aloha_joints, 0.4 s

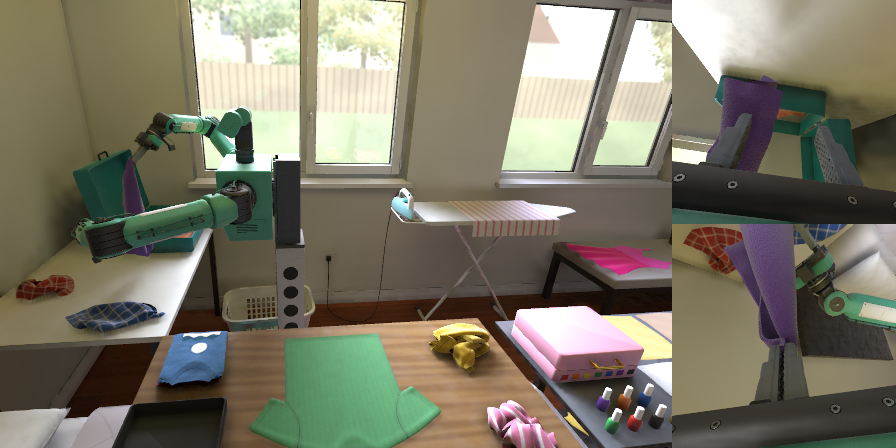R joints 131 54 -98 124 -77 54 -152, 511 -110 1298, 50 55 -67, -74 67 0, 2. L joints 89 38 -104 97 132 -39 -61, 592 25 974, -5 -78 -63, 100 -5 -1, 64. Torso joints 655. Base. Camera -72 1515 1646, -16 -92 -37, -99 15 4
[1.546, 0.671, -1.819, 1.688, 2.306, -0.673, -1.066, 0.58, 2.286, 0.940, -1.712, 2.156, -1.346, 0.936, -2.647, 0.02, 0.655, 0.000, 0.000, 0.000]

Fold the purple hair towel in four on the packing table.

[1.510, 0.765, -1.701, 1.561, 2.472, -0.967, -1.328, 0.66, 2.300, 0.938, -1.726, 2.153, -1.335, 0.929, -2.654, 0.00, 0.654, 0.000, 0.000, 0.000]
